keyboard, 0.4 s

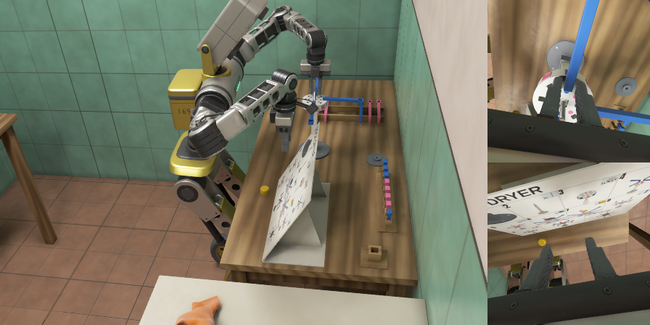R 65 848 1294, 0 100 0, -18 0 -98, 46. L 206 911 1739, 0 100 0, 98 0 -18, 20. Base. Camera 1165, -5 58 82, 100 8 0

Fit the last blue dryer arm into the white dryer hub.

L> d46 r23 w31 e1
